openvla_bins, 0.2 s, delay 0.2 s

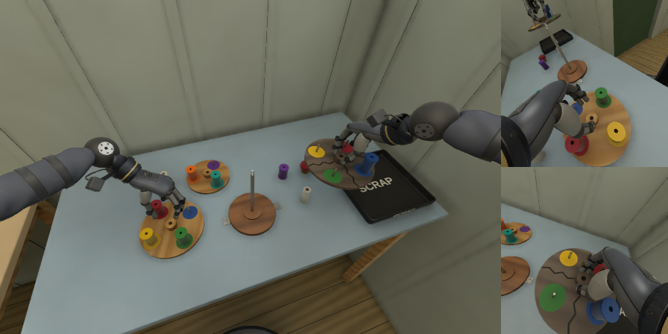R 247 -30 608, -31 68 67, -17 -73 66, 22, tips 15 27 124, 23 63 125, 6 66 126, -10 42 56, -22 42 51. L -237 130 622, 4 86 50, -99 10 -9, 42, tips 15 -18 124, 24 -75 125, 6 -75 125, -10 -40 66, -21 -39 59. Base. Head 0 48. Camera 631, 0 -67 -74

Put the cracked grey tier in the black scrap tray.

161 131 144 128 129 130 19 128 128 128 128 128 128 128 128 128 128 128 128 128 128 128 128 128 128 128 128 128 112 128 128 128 128 128 128 128 128 128 128 128 128 128 128 128 128 128 128 128 128
